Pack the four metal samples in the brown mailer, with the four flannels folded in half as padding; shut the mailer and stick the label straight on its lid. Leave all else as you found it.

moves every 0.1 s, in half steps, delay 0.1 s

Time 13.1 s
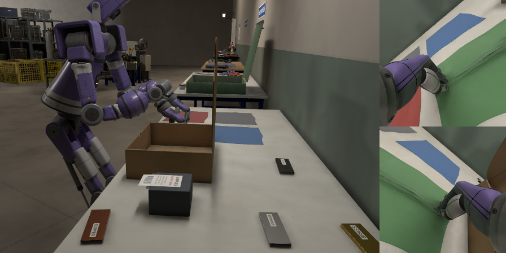C514 R486609626501600500599499490000t514539624i522550626m506550625r487547621e395580598 L491609683500600500400500510002t516466625i521447626m504450626r488453622e409579731

R498504498t507538479m500488493 Lt504462482i497523489m501508494
Rt507539479i497475487m504488494 Lt505460478i498526487m501510494
L498506502
hold
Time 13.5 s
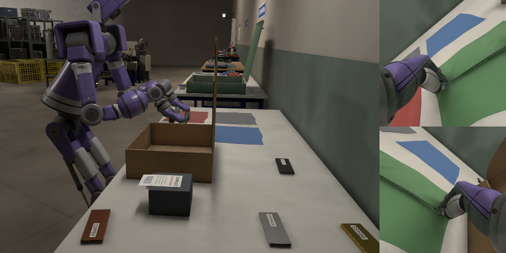C514 R486609626501600500599500490000t514541624i521551626m502549625r487547621e395580598 L492609683501600500400501510000t516459624i522447626m504451625r488453622e410579731

R500504498m504488493 L498504502
Rt507539478m504487493 L498504502
hold
hold
hold
Ri496474486
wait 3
R498502500
hold
R500504498
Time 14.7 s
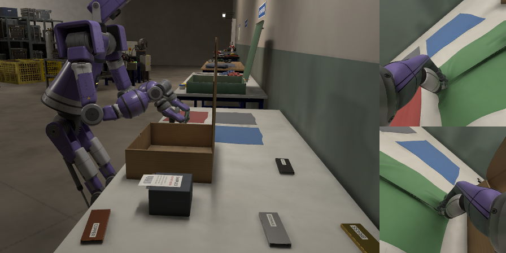C514 R486609626500600500599500490000t514542624i522550626m502549626r488547621e395580598 L491609683500600500400500510000t516459624i522447627m504451625r488453622e410579731

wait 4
R498490498 L500490502500500500500
R498474500 L500474502
R500458500498500498500 L502456502500500498500
R500446498500500496500 L500444500500500496500
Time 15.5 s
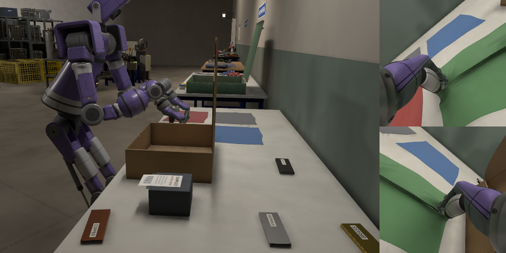C514 R486606626500600500599500490000t514542624i522550626m502548626r488547621e396580598 L491606683500600500401500510000t516459624i522447627m504451625r488453622e410579731

R500440498500500496500 L500440500
R502442500498500496500 L502442500502500496500
R506440500498500494500 L506440502502500494500
R508442497500500494500 L508442499499500492500
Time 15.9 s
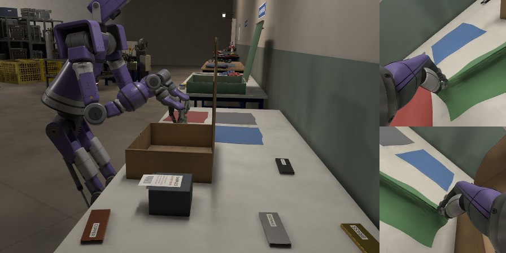C514 R486593626504600499599496490000t514542624i522550626m502548626r488547621e400579598 L491593683504600500401504510000t516459624i522447627m504451625r488453622e414578731

R510442497499500492500 L512442499499500490500t504464480
R512442499499500488500 L514442499499500490500
R514446499499500486500 L516444499499500488500
R516444497499500486500 L518444499499500486500
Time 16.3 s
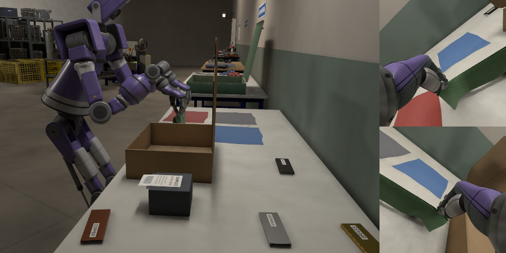C514 R489581625510599499599489490000t514542624i522550626m502548626r488547621e405577598 L494581683510599499401510510000t516459624i522446627m504451625r488453622e419576729

R518444497499500486500 L518446501499500486500
R518444499499500486500 L518444501499500486500
R518444499497500486500 L520444500499500484500e526486502
R516446497497500486500 L520446500499500484500e526486502
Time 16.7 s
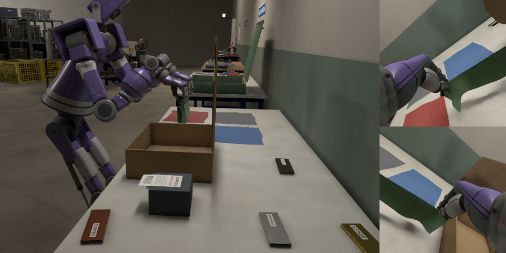C514 R493567625522597498597477490000t514542624i522550625m502548625r488547621e412574598 L499566682523597498403523510000t516458624i522446627m504450625r488453622e426573728

R516450497499500486500 L518448501499500486500e526486498
R514456497499500488500 L514458501499500490500
R512464499499500490500 L512466501499498490500
R508476499500500494500 L508476501
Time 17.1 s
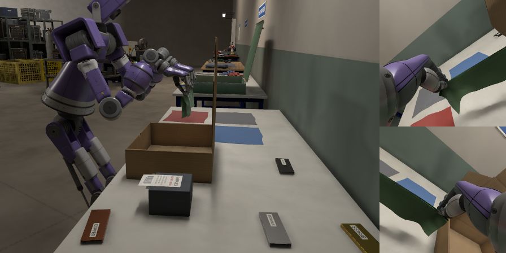C514 R497556624532595496594468490000t514542624i522550625m502548625r488547621e417572598 L503556682532595497406532510000t516457623i522446627m504450625r488453622e431571727

R504488498500500496500 L506488502500500496500
R502496498
hold
L500502502
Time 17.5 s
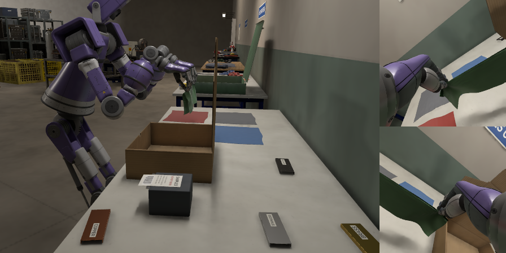C514 R498553624534594496594466491000t514542624i522550625m502548625r488547621e418572598 L504553682534594496407534509000t515457623i522446627m504450625r488453622e432570727

Lm501511494
hold
hold
Lt505466480i496529485m501512493
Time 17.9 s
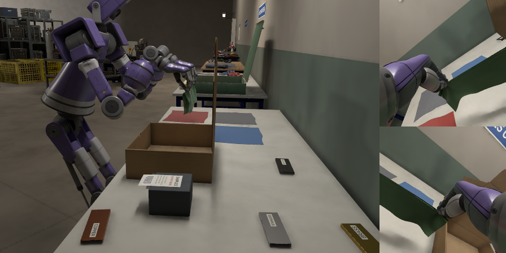C514 R498553624534594496594466491000t514542624i522550625m502548625r488547621e418571598 L504553682534594496407535509000t515456623i522446627m504449625r488453622e432570727

Lm500509495
R506498498 L506496502
R512492497500500498500 L512490501
R520484496500500496500 L520486500502500498500
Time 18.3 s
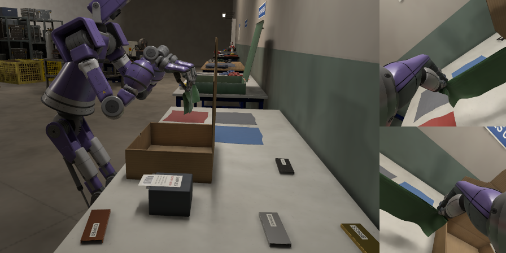C514 R499553624534594496593466491000t514542624i522550625m502548625r488547621e419571598 L504552682534594496407535510000t516453622i523445627m506455623r488453622e433569727

R526480498500500496500 L526482500502498496500
R522482498500500496500 L522486500t504469481
R516488497 L516490499500500498500
R508494499 L508494501t504470482
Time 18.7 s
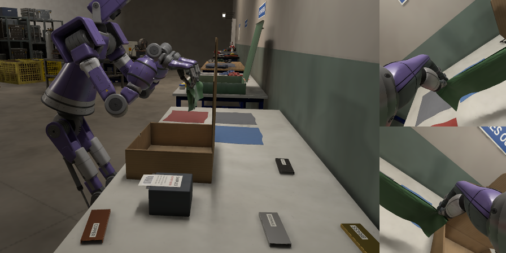C514 R503549624537593496592463491000t514542624i522550625m502548625r488547621e422569599 L509549681536593496407536509000t516452622i523443627m506455623r488453622e436568726

hold
hold
Ri496476487
L500500500
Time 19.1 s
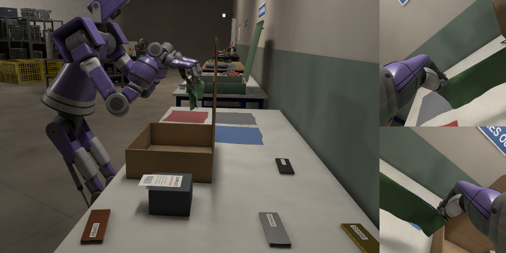C514 R504548624537593496592463491000t514542624i522549625m502548625r488547621e423568599 L510548681537593496408537509000t517451622i523442628m506455623r488453622e437567725

hold
Ri496475487 B500499500
B500497500
B500494500
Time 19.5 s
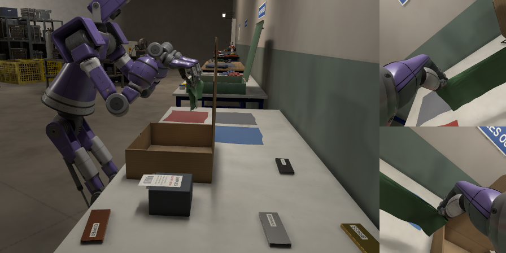C514 R504548624537593496592463491000t514542624i522550625m502548625r488547621e423569599 L510548681537593496408537509000t517451622i523442628m506455623r488453622e437567725

Rm503488493 B500491500
B500488500
B500485500
Rm501487493 B500482500
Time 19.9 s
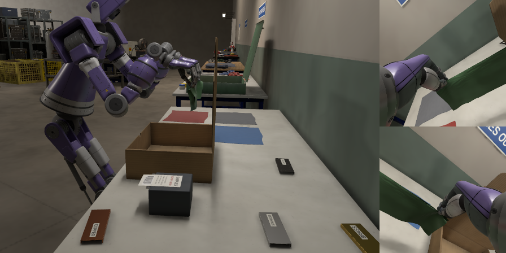C514 R504548620537593496592463491000t514542624i522549625m504548626r488547621e423569595 L509548678537593496408537509000t517451622i523442628m506455623r488453622e437567722

B500479499
B500477499
B500474500
B500472500
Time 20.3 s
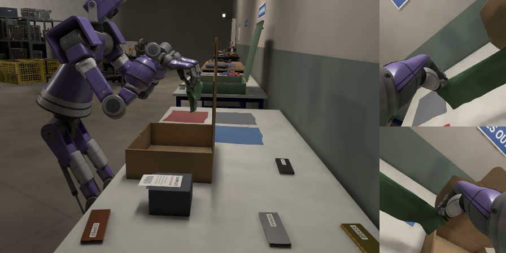C514 R502548610537593496592463491000t514542624i522549625m505548626r488547621e421569583 L508548667537593496408537510000t517451622i523442628m506455623r488453622e436567710

B500469500
L500500498 B500468500
B500466500
B500465500
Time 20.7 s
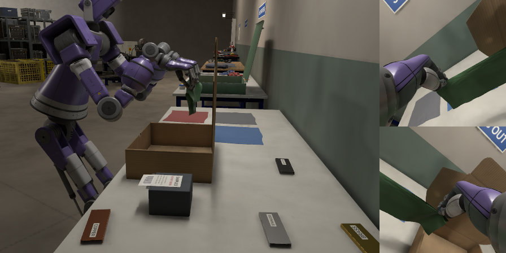C514 R501548598537593496592463491000t514542624i522549625m505548626r488547621e420569573 L507548655537593496408537509000t517451622i523442628m506455623r488453622e435567699

B500463500
B500462499
B499462499
B499462500
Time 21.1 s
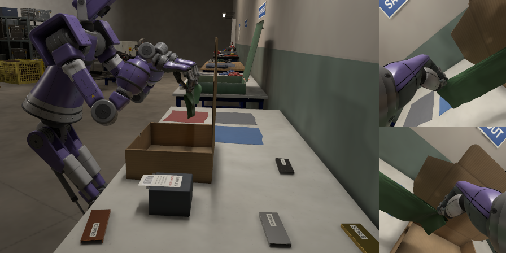C514 R499548579537593496592463490000t514542624i522549625m505548626r488547621e418569553 L505548637537593496408537510000t517451622i523442628m506455623r488453622e432567679

B500461500
B500461500
B500461500
B500462500
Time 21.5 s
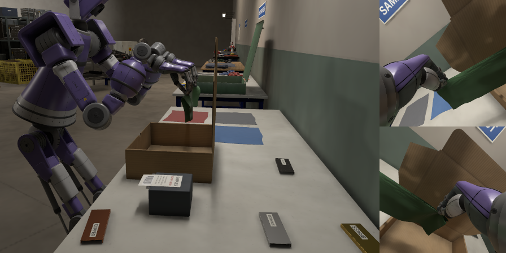C514 R498548563537593496592463490000t514542624i522549625m505548626r488547621e416569536 L504548620537593496408537510000t517451622i523442628m506455623r488453622e431567662

B500463499
B500463499
B500465500
B500466500
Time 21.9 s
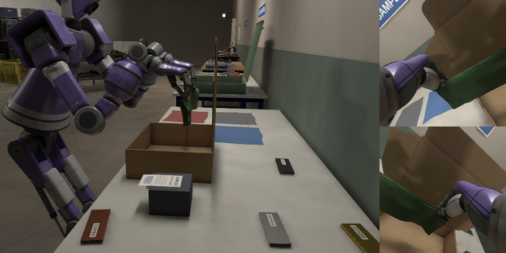C514 R496548548537593496592463490000t514542624i522549625m505548626r488547621e415569524 L502548606537593496408537510000t517451622i523442628m506455623r488453622e429567650

B500469500
B500470500
B500473500
B500475500
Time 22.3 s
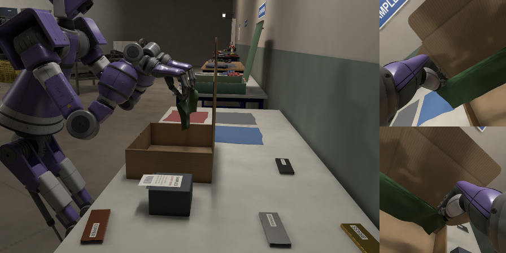C514 R494548532537593496592463490000t514542624i522549625m505548626r488547621e413569507 L500548590537593496408537510000t517451622i523442628m506455623r488453622e428567633

B500478500
B500481499
B500483499
B500486500
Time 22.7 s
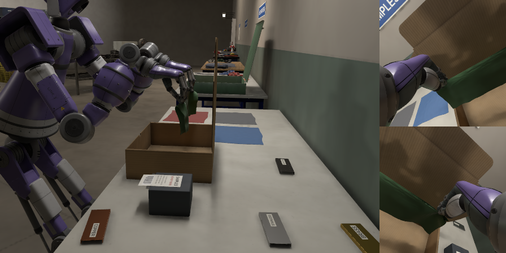C514 R493548524537593496592463490000t514542624i522549625m505548626r488547621e412569500 L499548581537593496408537510000t517451622i523442628m506455623r488453622e427567626

B500489500
B500492500
B500495500
hold
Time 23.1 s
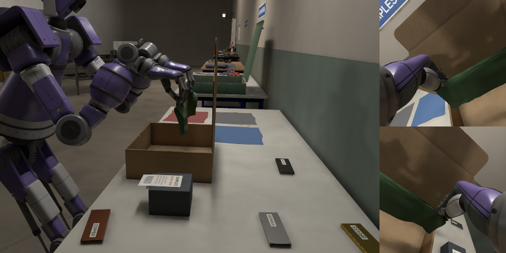C514 R493548519537593496592463490000t514542624i522549625m505548626r488547621e412569494 L499548576537593496408537510000t517451622i523442628m506455623r488453622e426567621

hold
hold
hold
hold
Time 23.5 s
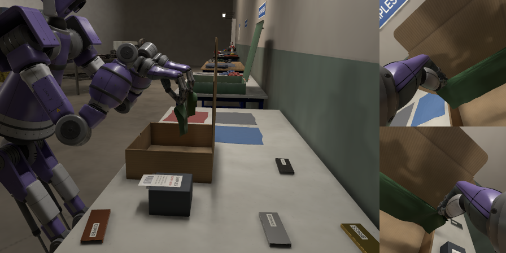C514 R493548518537593496592463490000t514542624i522549625m505548626r488547621e412569494 L499548576537593496408537510000t517451622i523442628m506455623r488453622e426567620

hold
hold
hold
R490510503500500502500 L490510503500500502500
R478520504500500506500 L478520504500500506500
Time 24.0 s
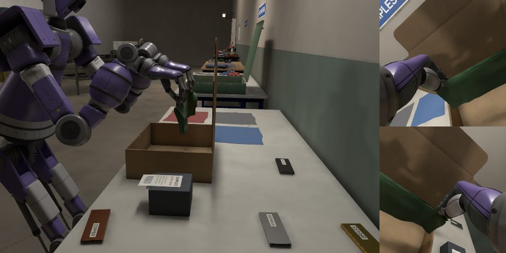C514 R493548518537593496592463490000t514542624i522549625m505548626r488547621e411569494 L499548576537593496408537510000t517451622i523442628m506455623r488453622e426567620

R466530507501500510500t506539478 L464530507501500510500
R459536509501500510500 L459536509501500510500
R455542510501500512500 L455542510501500512500
R455540510501500512500 L455540510501500512500
